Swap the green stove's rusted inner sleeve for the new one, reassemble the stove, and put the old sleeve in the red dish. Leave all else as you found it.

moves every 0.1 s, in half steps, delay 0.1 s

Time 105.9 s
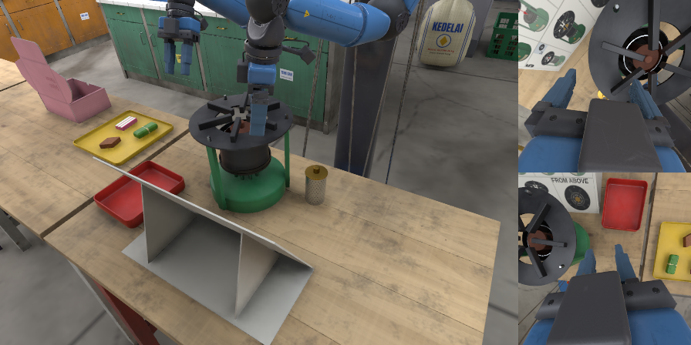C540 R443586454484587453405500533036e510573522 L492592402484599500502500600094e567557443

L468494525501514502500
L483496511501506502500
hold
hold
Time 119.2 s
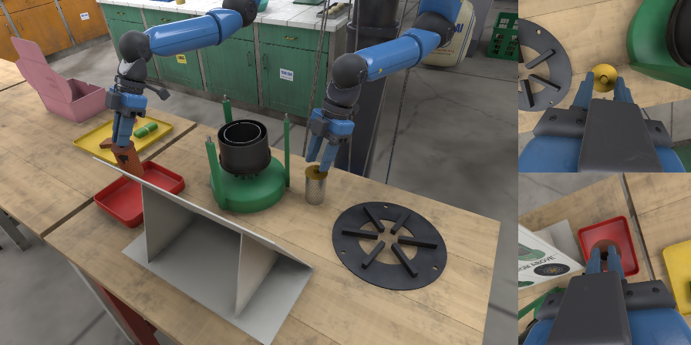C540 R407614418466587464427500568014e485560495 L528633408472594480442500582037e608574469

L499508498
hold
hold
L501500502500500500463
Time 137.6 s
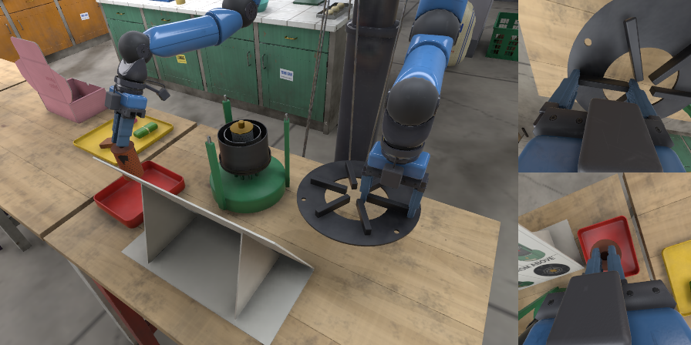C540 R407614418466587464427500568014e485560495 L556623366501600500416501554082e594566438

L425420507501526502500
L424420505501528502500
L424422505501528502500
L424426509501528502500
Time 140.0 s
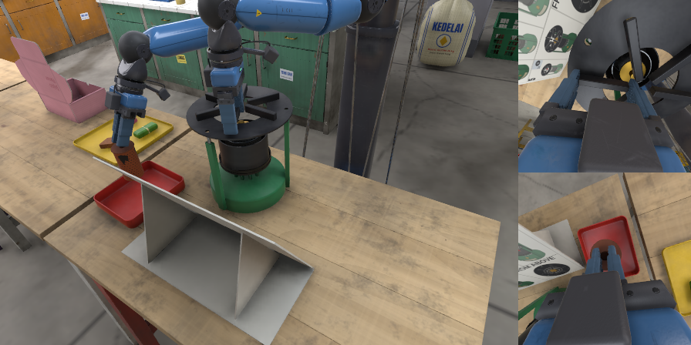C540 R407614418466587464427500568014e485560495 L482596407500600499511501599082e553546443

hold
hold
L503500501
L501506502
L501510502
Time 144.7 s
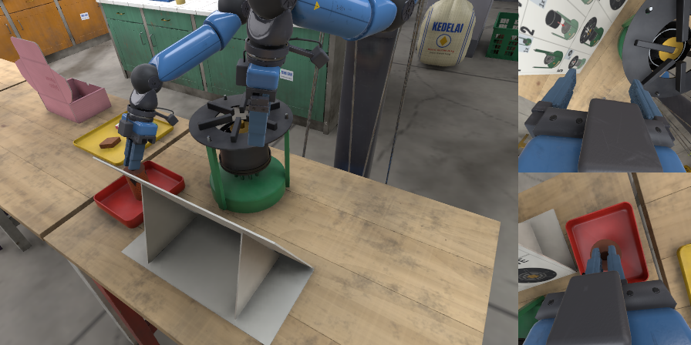C540 R407634419466587464427500568014e482557493 L496585382485599502511500599094e563548431

hold
L500498500
hold
R503496501
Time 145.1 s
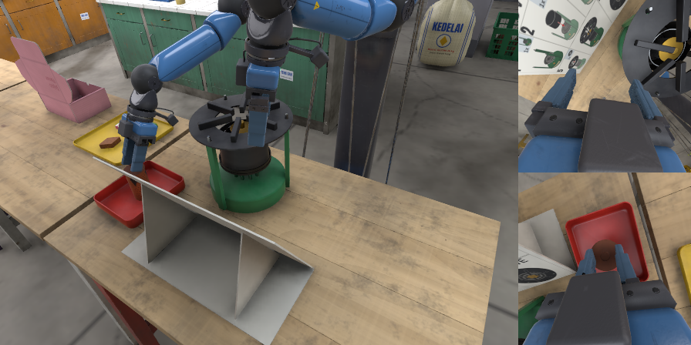C540 R407634419466587464427500568036e482557493 L496585382485599502511500599094e563548431

R504488504
R510478511
R519464529
R527450545
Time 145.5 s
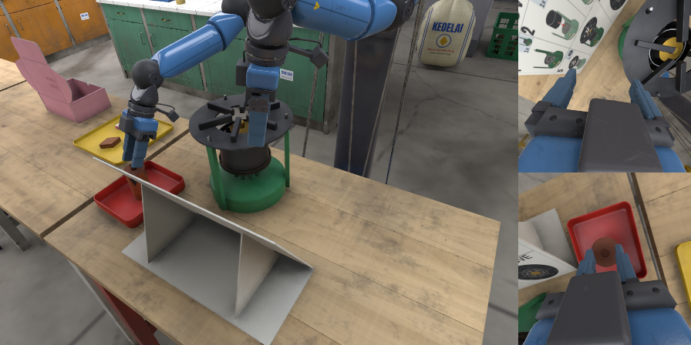C540 R409630421466587464427500568036e484559495 L496585381485599502511500599094e563548431

R532444558
R532446564
R525458554
R516472537
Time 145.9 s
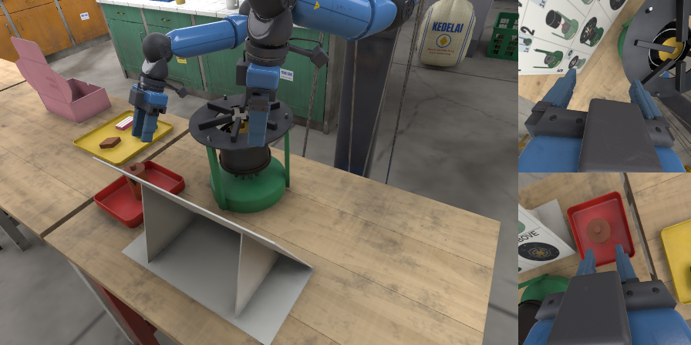C540 R416619433466587464427500568036e495568506 L496585382485599502511500599094e563548431

R506488517
hold
R500500500
hold
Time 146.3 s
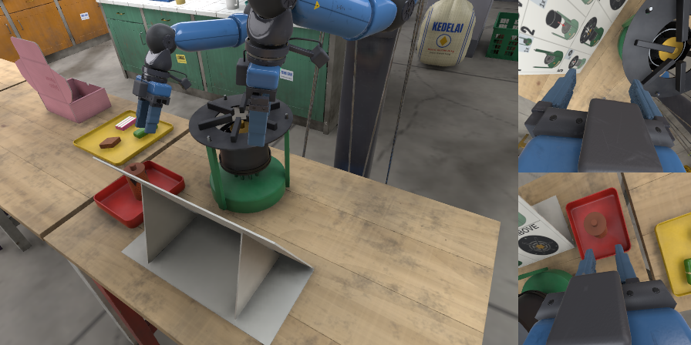C540 R417616436466587464427500568036e498569510 L496585381485599502511500599094e563548431

hold
hold
hold
hold
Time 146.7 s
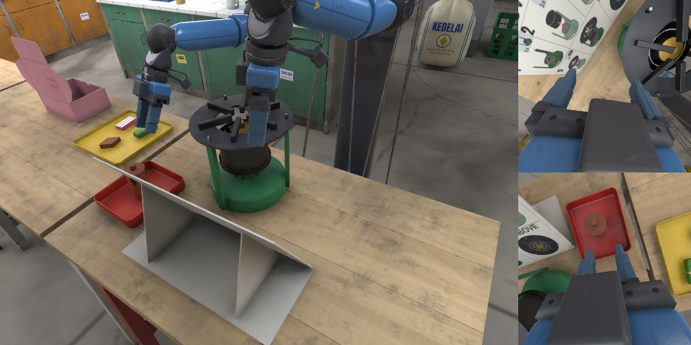C540 R417616437466587464427500568036e498569510 L496585382485599502511500599094e563548431

hold
hold
hold
hold
hold
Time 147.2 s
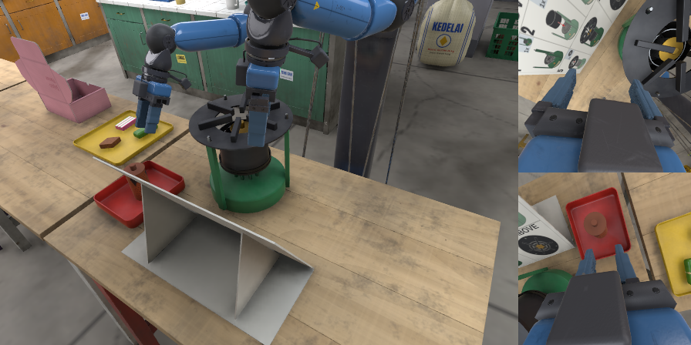C540 R417616436466587464427500568036e498569510 L496585381485599502511500599094e563548431

hold
hold
hold
hold
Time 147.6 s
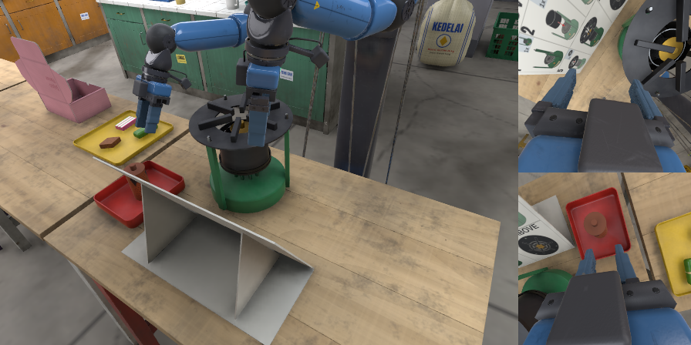C540 R417616436466587464427500568036e498569510 L496585382485599502511500599094e563548431

done
